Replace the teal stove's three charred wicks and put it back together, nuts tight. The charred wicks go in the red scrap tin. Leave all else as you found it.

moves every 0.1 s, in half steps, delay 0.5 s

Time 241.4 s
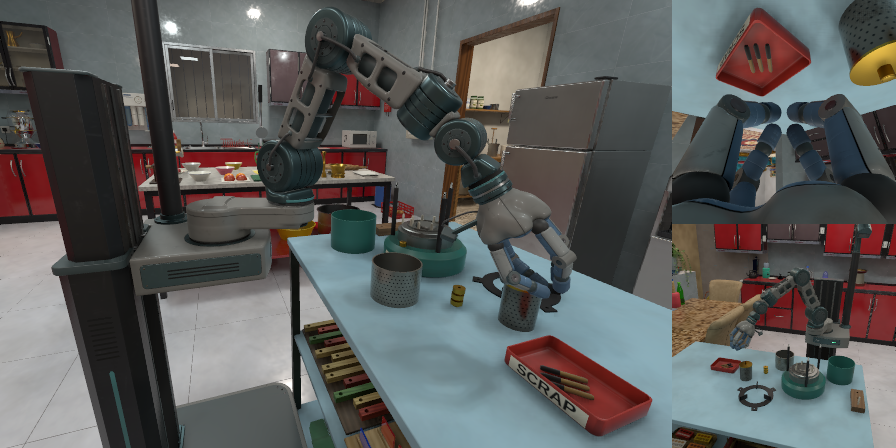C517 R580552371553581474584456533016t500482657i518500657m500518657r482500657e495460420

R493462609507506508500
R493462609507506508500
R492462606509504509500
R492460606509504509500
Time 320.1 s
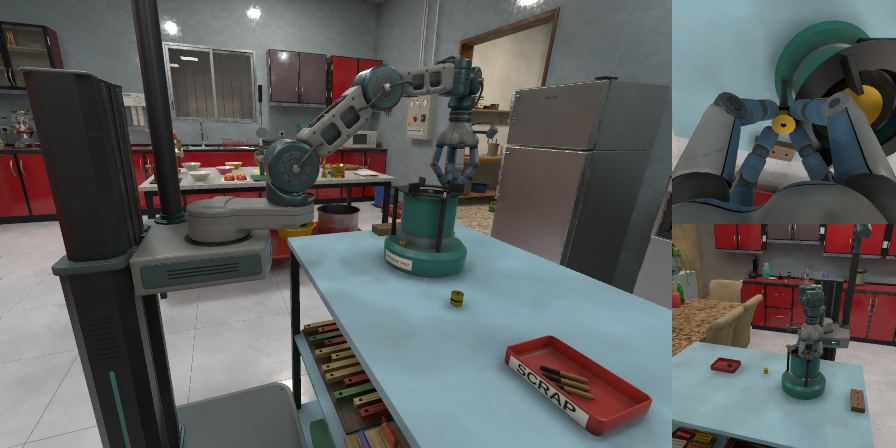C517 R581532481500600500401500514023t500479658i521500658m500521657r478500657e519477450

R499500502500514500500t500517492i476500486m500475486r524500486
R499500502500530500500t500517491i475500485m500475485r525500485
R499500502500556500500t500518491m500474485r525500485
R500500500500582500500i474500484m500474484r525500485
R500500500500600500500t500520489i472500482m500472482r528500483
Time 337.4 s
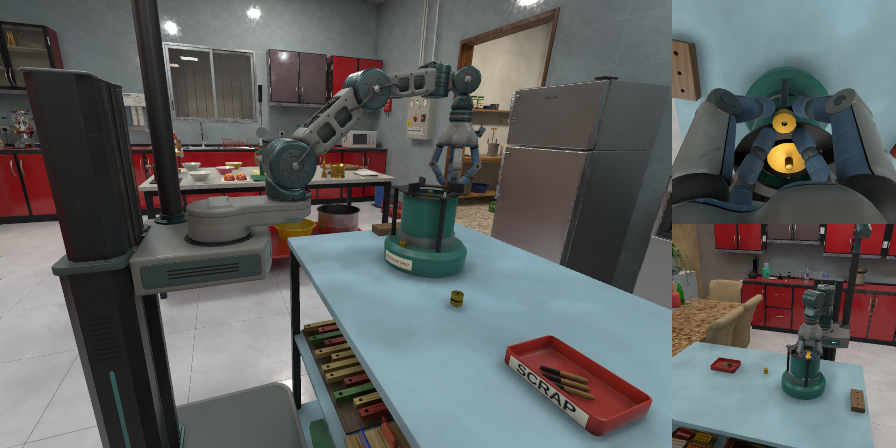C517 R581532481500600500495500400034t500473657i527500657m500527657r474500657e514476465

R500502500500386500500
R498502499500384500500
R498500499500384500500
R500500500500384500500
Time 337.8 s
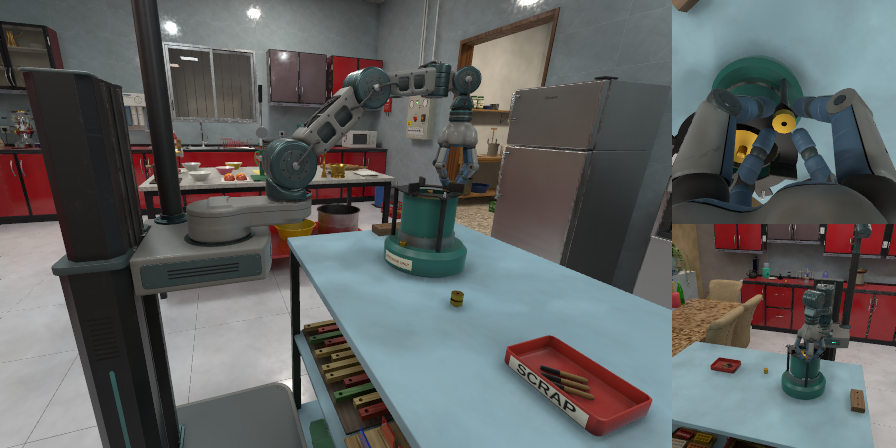C517 R581532481500600499570500429034t500473657i527500657m500527657r473500657e515476465

R500500500500386500500
R498500499500386500500
R501500498500386500500
R500498500500384500500
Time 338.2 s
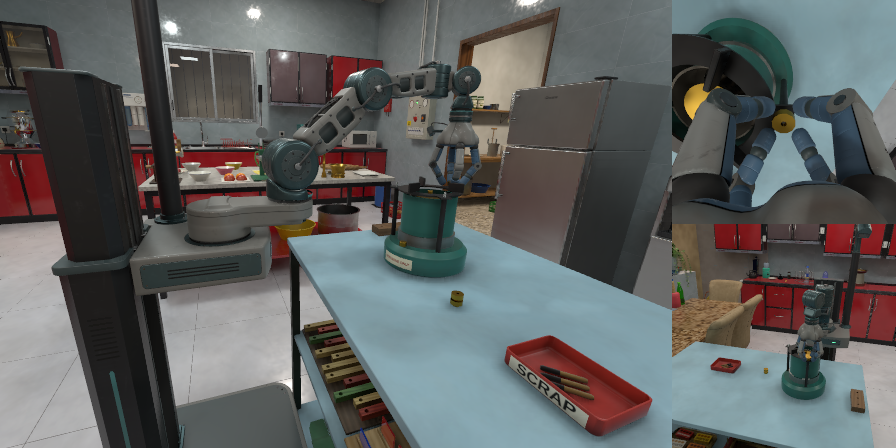C517 R581532481500600500600500503034t500473657i527500657m500527657r473500657e515476462

R502496501502386501500
R502496501502386501500
R503498499500386500500
R502498501500386500500
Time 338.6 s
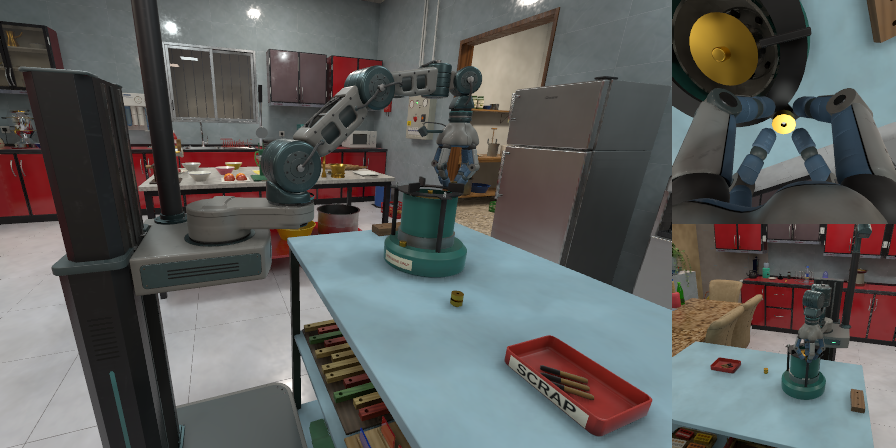C517 R581533481500600500565500576034t500473657i527500657m500527657r473500657e515475456

R502500501500386500500
R498502499500386500500
R497502501500394500500
R498500499500404500500t500503500i497500500m500497500r504500500
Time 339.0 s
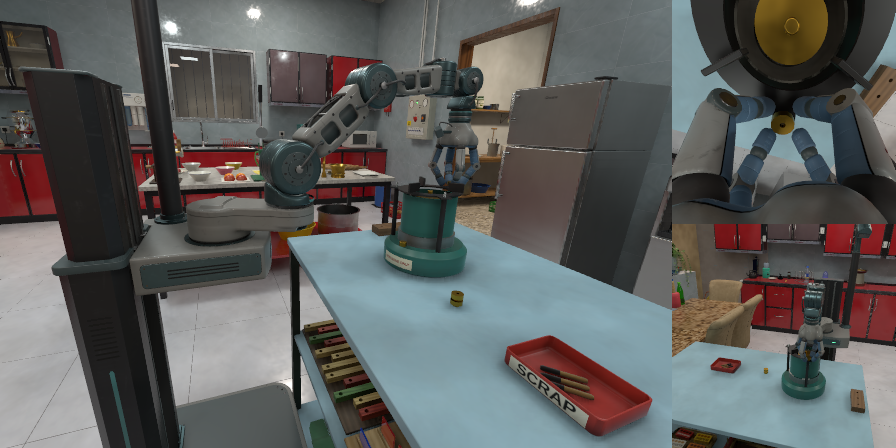C517 R581532481500600500488500599034t500473657i527500657m500527657r473500657e517476450

R500500500502428501500t500505500i495500500m500496500r505500500
R499500502502452501500m500496500r505500500
R500500500500474500500t500505500i495500500m500496500r505500500
Rt500505500i495500500m500496500r505500500
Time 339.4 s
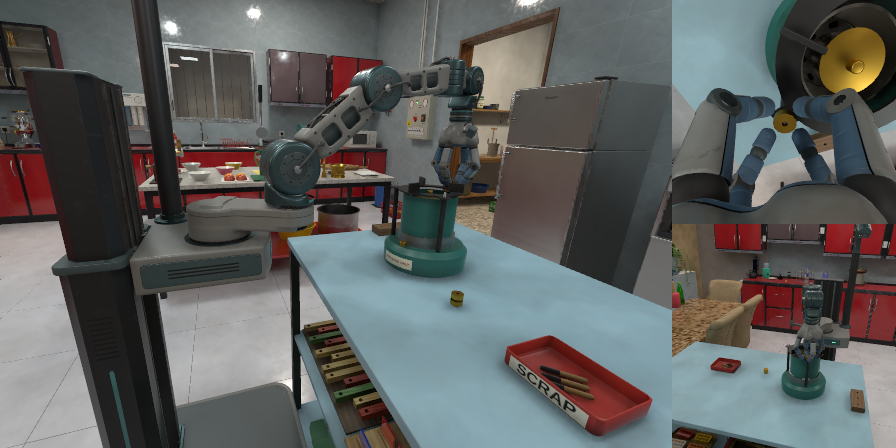C517 R581532481500600500419501559034t500473657i527500657m500527657r473500657e519477449

Rt500499500i501500500m500496500r505500500
Rt500502499i497500499m500498499r503500499
Rt500510495i486500493m500487494r514500493
R500500500500506500500t500518491i474500486m500478487r524500486
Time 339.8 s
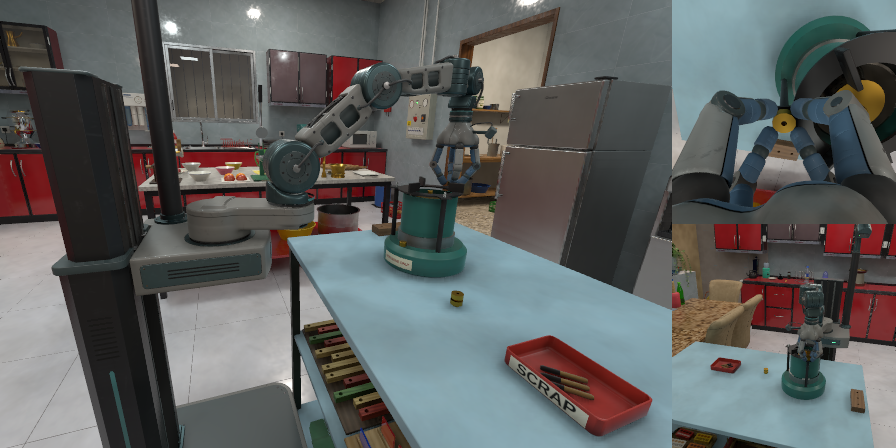C517 R581532482500600500401500516027t500477657i523500657m500523657r478500657e519476450

R498500499500520500500t500519490i472500484m500474485r528500483
R498498499500542500500t500513493i480500489m500481490r520500488
R498498499500568500500t500513494
R498498499500590500500t500515492i477500487m500479488r523500486
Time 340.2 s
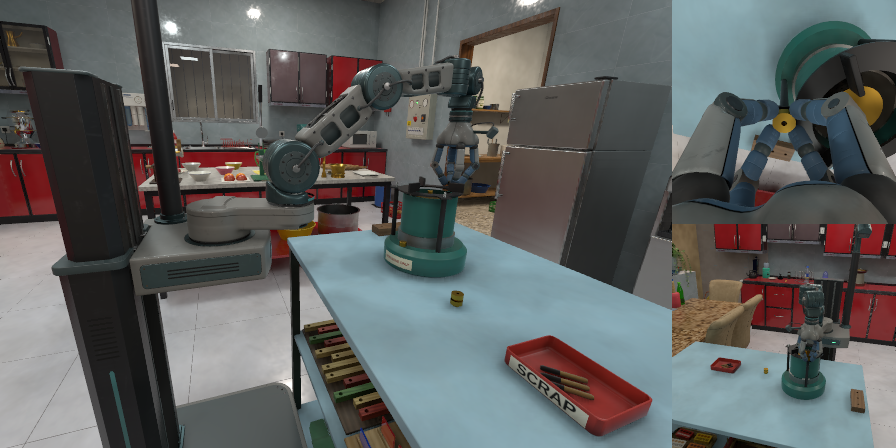C517 R581532481500600500401500514022t500479657i521500658m500521657r480500658e519476450

R498498499500604500500t500517491i475500485m500476486r526500484
R500498500500612500500t500518490i472500483m500474484r529500482
R500498500500616500500e497504503
R498498499500616500500e501512498
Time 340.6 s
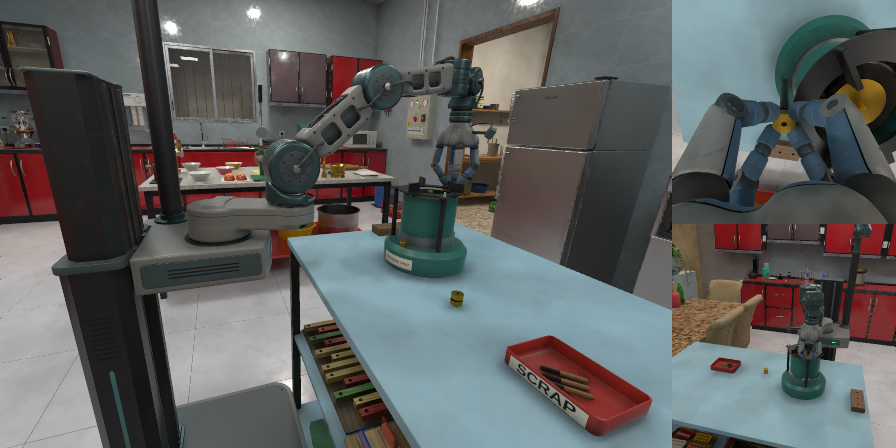C517 R582532481500600500406500534019t500481657i519500657m500519656r481500657e518476450

R500498500500616500500
R500498500500616500500
R500498500500616500500
R498498499500614500500e493494534
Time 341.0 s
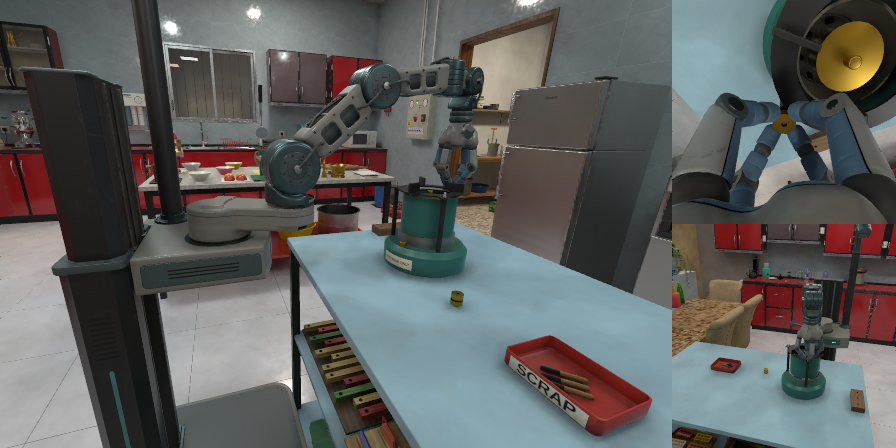C517 R582533481500600500455500589019t500481656i519500657m500519656r481500657e517476450

R500498500500616500500
R499498502498616499500
R498498499498614499500
R498498499498614499500
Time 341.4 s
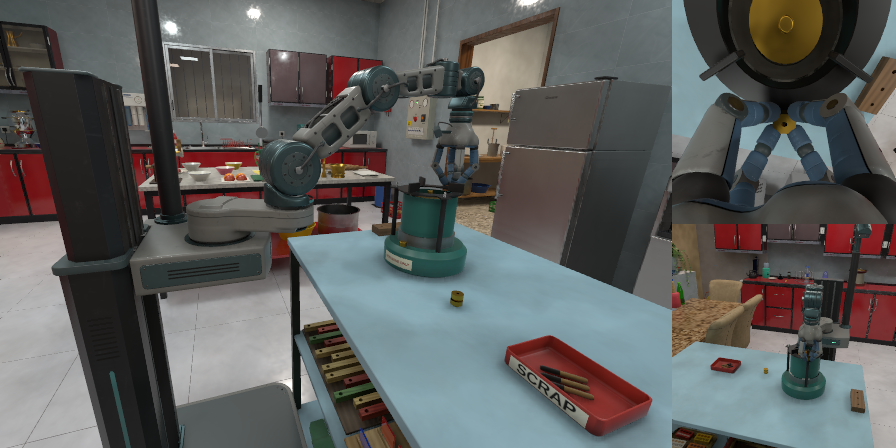C517 R582533481500600500536500593019t500481656i519500657m500519656r481500657e516477452

R500498500498616499500
R500498500498616499500
R500498500499616497500
R500498500501616498500
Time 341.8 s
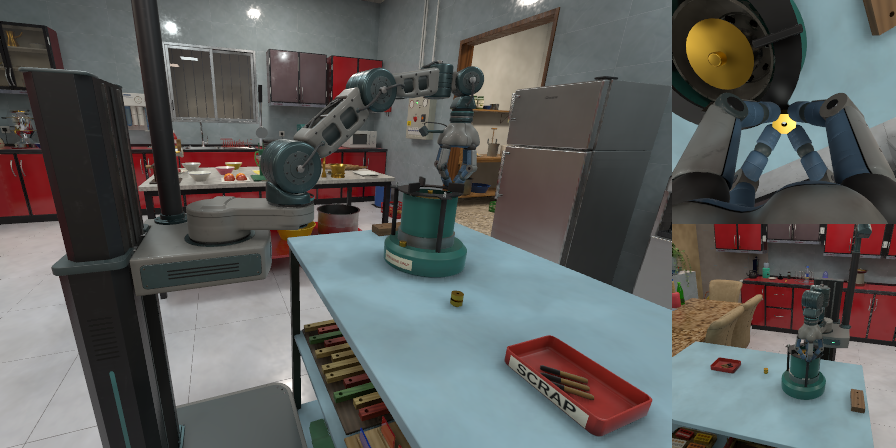C517 R582533481499600500593501536019t500481656i519500657m500519656r481500657e516476460

R500498500500616500500
R500498500500612500500
R500496500500606500500t500516491i474499484m500475485r527499483
R500496500500596500500i473499484r527499483
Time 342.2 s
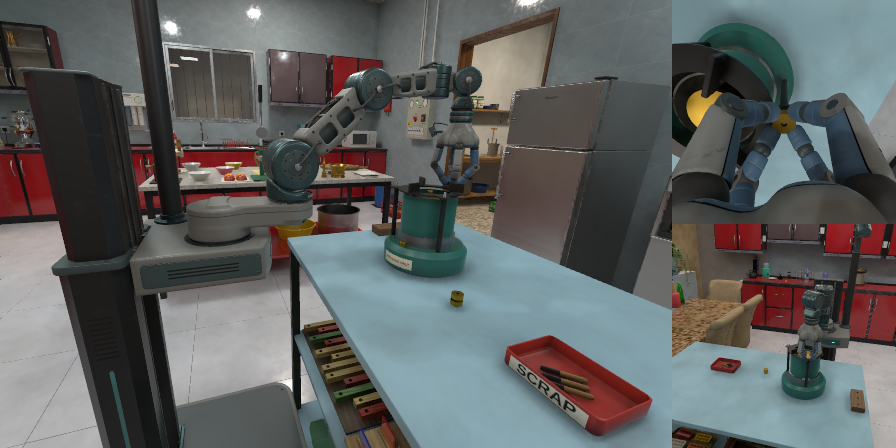C517 R581533481499600500590500455019t500481656i519500657m500519656r481500657e515476465

R500496500500584500500t500517491i472499483m500474484r528499482
R500496500499572497500t500514494i478499488m500479489r523499487
R500496500501562498500t500513494i479499488m500480489r522499487
R498498499500550500500t500515492i476499486m500478487r525499485
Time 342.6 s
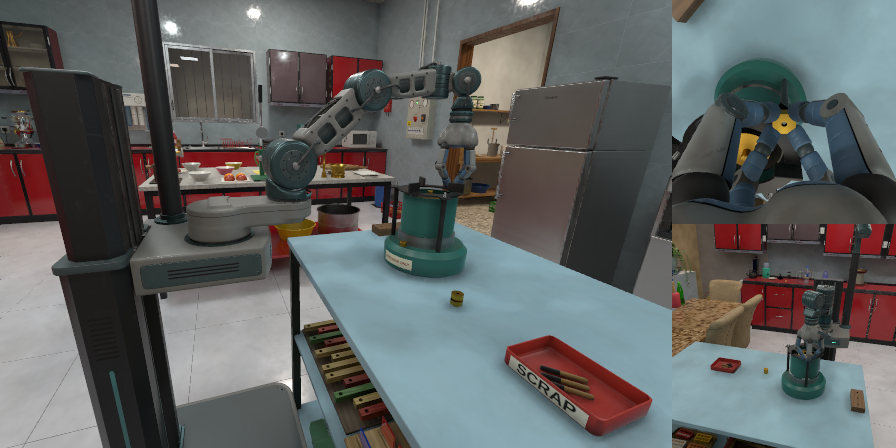C517 R581533481500600500529500404019t500481656i519500657m500519656r481500657e515476466

R500498500500540500500t500517491i473499484m500475485r528499483
R498498499500530500500t500518491i472499483m500473484r529499482
R498498499500524500500i472499483r529499482
R498498499500516500500i472499483r529499482
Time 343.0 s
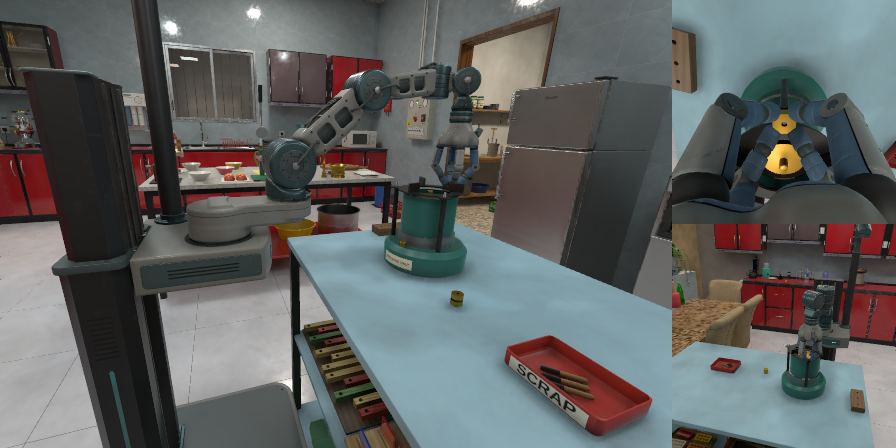C517 R581533481500600500473500404019t500481657i519500657m500519657r481500657e515476466

hold
R500498500500504500500
hold
hold
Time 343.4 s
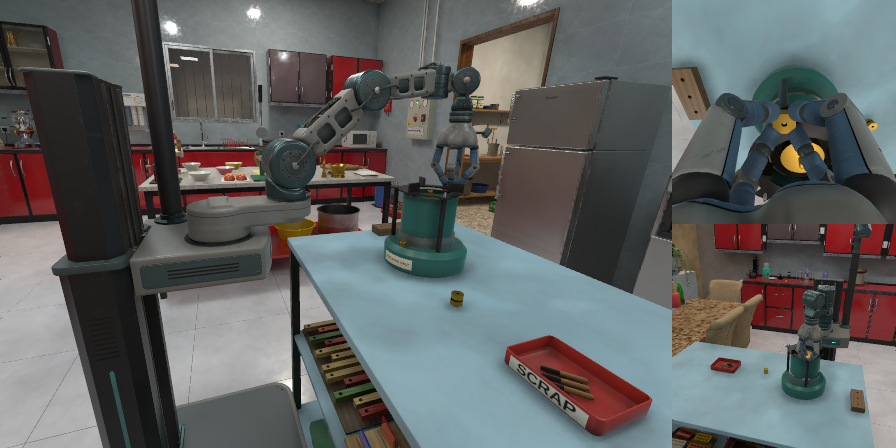C517 R581533481500600500449500414019t500481657i519500657m500519657r481500657e515476466

Rt500515492i476499486m500477487r525499485
Rt500506497i489500495m500490495r511500495
Rt500499500i501500500m500501500r499500500
Rt500497500i503500500m500503500r497500500
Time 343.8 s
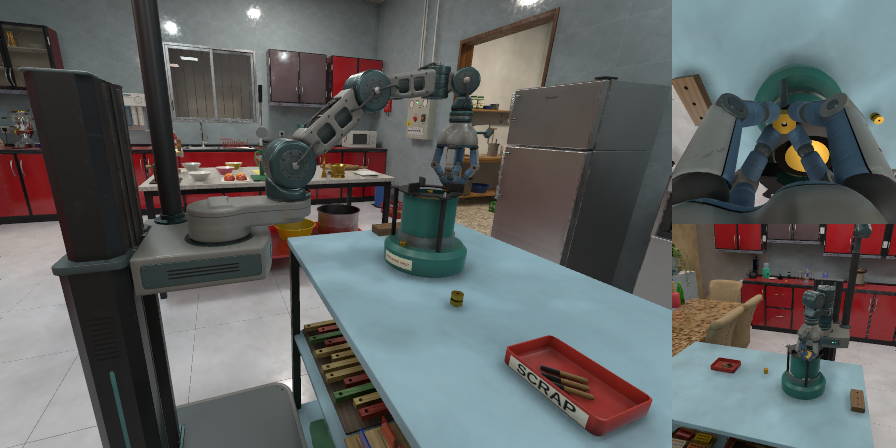C517 R581533481500600500445500416019t500481657i519500657m500519657r481500657e515476466

R498498499t500496500i504500500m500504500r496500500
Rt500492500i507500500m500507500r492500500
Rr493500500
Rr496500500
Rm500501500
hold
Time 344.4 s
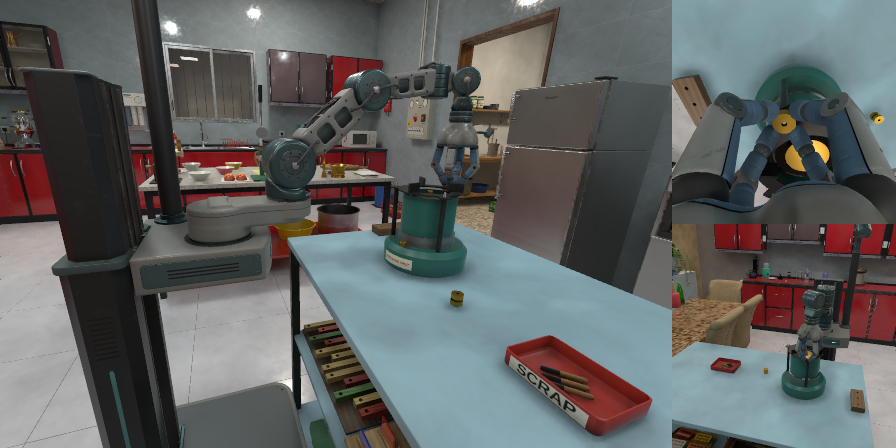C517 R582532481500600500444500417025t500479657i522500657m500522657r478500658e514476466

hold
hold
R503500499
R505500498
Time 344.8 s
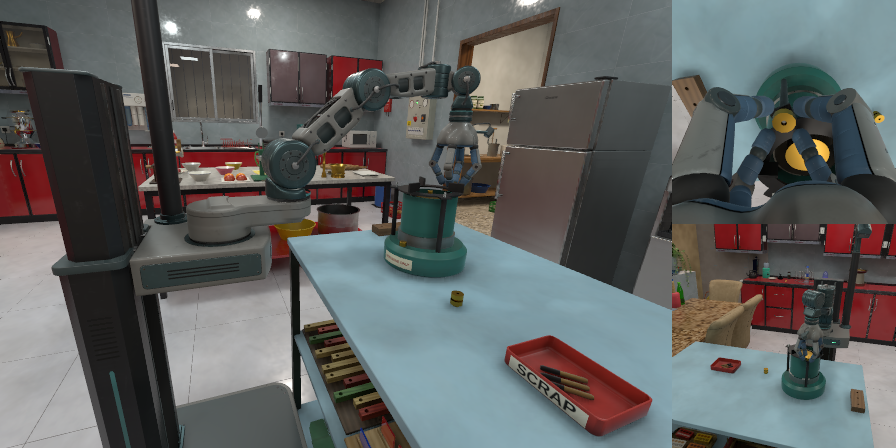C517 R581532481500600500444500417038t500471657i528500657m500528657r472500658e514476466

R506500496498500499500
R506500496e493486486
Re489484484
R499498502e491486485
R497496503502500501500e493490486
R495496502r499500500e497492488
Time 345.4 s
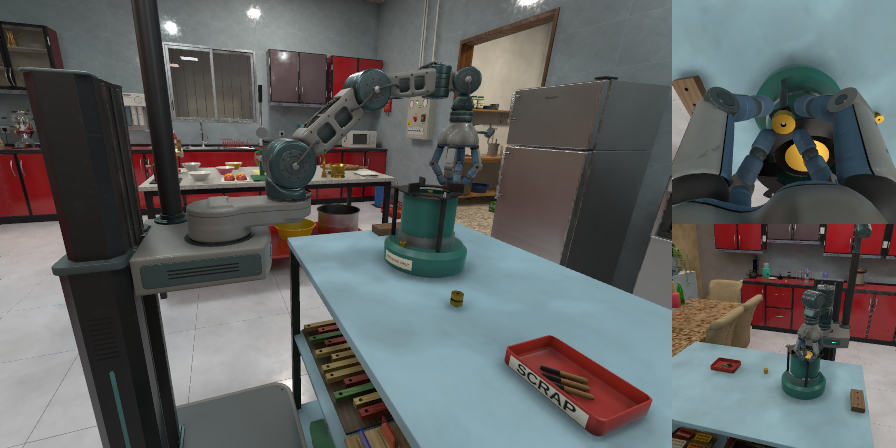C517 R582532481500600499444500417038t500471657i528500657m500528657r472500658e514476465

R497498503e497496492
Re498498495
hold
hold
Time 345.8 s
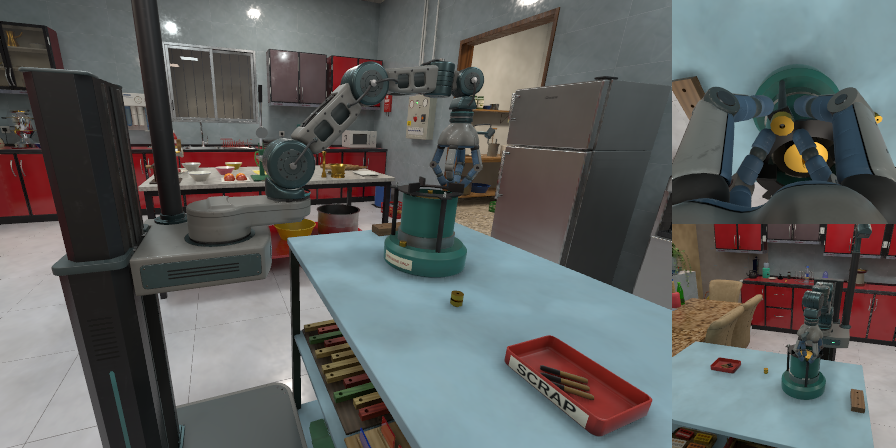C517 R582533481500600499444499417038t500471657i528500657m500528657r472500657e513473462

R501488498
R499476497
R500458491500494500500
R503446479500486500500
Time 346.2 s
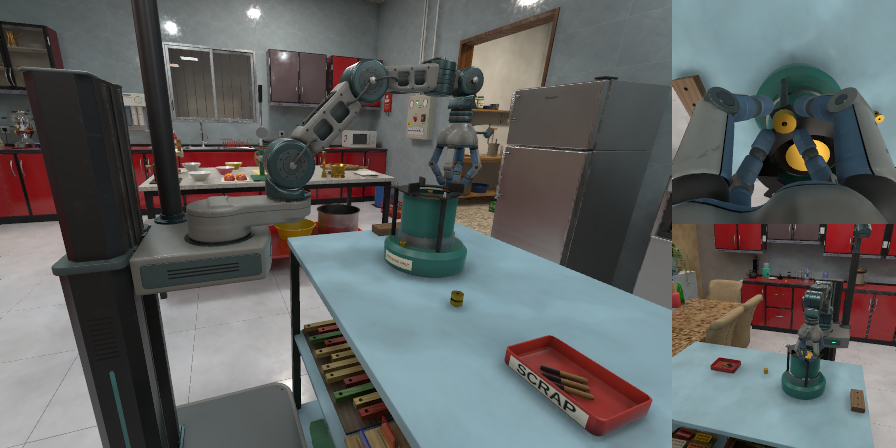C517 R581533481500600500444500417038t500471657i528500657m500528657r471500657e512472461

R506450452500468500500
R509462427500450500500
R509476407500434500500
R507486396500424500500
